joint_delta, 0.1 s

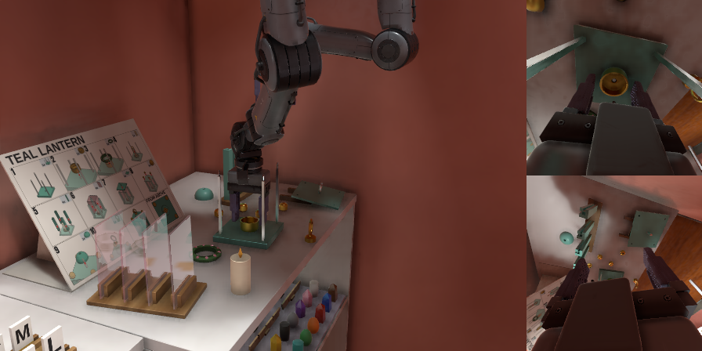R joints -11 6 -2 113 25 -103 32, 360 -290 290, 0 0 -100, -80 -60 0, 94. L joints -9 -5 -39 66 20 -60 -52, 240 5 48, 0 0 -100, -96 -28 0, 62. Torso joints 786. Base. Camera -463 950 522, 55 -78 -30, -82 -57 0

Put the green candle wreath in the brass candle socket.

L480541457628546410489500 B500500500
